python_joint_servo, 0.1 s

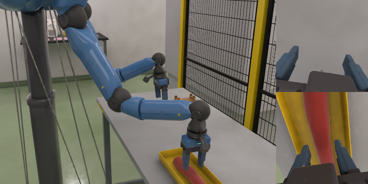R joints 34 28 71 4 -103 -135, 510 -489 70, -2 9 -100, 98 21 0, 51. L joints -13 11 104 -2 -110 23, 501 126 110, 10 2 -100, 19 -98 0, 94. Torso joints 797. Base. Camera 208 -1441 687, 10 94 -32, 99 -10 -1
right.servo_j([0.593, 0.491, 1.238, 0.065, -1.793, -2.360])
right.gripper.move(0.051)
left.servo_j([-0.230, 0.195, 1.809, -0.043, -1.913, 0.409])
left.gripper.move(0.094)
torso.move(0.797)
base.move(0.000, 0.000, 0.000)

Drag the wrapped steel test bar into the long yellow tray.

right.servo_j([0.593, 0.508, 1.344, 0.067, -1.919, -2.352])
right.gripper.move(0.052)
